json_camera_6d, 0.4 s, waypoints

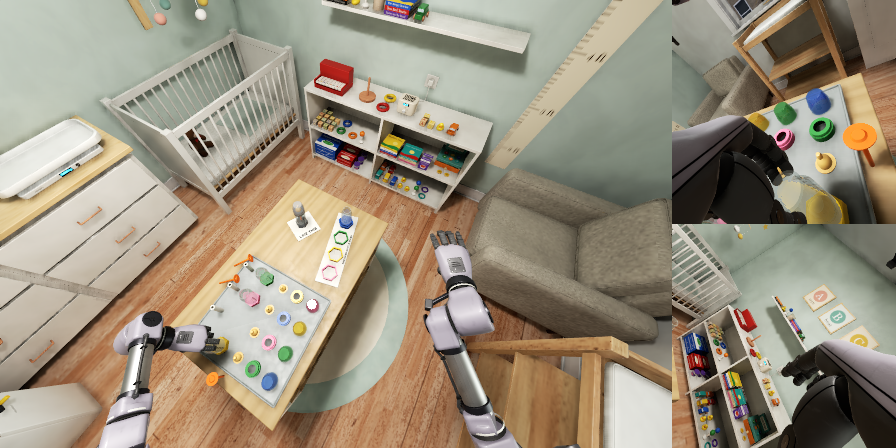R 315 92 677, 30 -3 96, -19 -98 3, 96, tips 15 -12 123, 26 105 124, 5 106 125, -16 106 122, -40 102 103. L -452 423 783, 0 49 87, -100 -1 1, 36, tips 15 -20 125, 23 -71 125, 5 -70 126, -11 -40 66, -27 -37 59. Base. Camera 1800, 0 -49 -87
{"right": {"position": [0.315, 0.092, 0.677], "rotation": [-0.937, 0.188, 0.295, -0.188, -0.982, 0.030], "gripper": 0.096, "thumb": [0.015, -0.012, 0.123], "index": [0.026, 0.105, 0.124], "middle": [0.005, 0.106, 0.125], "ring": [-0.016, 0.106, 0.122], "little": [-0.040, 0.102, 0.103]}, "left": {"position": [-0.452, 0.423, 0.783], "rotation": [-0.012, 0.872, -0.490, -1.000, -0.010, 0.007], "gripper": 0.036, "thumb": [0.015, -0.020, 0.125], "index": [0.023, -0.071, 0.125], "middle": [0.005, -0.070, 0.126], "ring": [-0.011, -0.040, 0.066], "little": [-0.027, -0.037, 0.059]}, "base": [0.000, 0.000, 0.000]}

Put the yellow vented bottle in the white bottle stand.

{"right": {"position": [0.316, 0.092, 0.677], "rotation": [-0.937, 0.189, 0.295, -0.188, -0.982, 0.031], "gripper": 0.096, "thumb": [0.015, -0.012, 0.123], "index": [0.026, 0.105, 0.124], "middle": [0.005, 0.106, 0.125], "ring": [-0.016, 0.106, 0.122], "little": [-0.040, 0.102, 0.103]}, "left": {"position": [-0.452, 0.424, 0.783], "rotation": [-0.012, 0.872, -0.490, -1.000, -0.011, 0.006], "gripper": 0.018, "thumb": [0.017, -0.050, 0.115], "index": [0.022, -0.058, 0.122], "middle": [0.005, -0.057, 0.120], "ring": [-0.011, -0.040, 0.063], "little": [-0.027, -0.037, 0.056]}, "base": [0.000, 0.000, 0.000]}
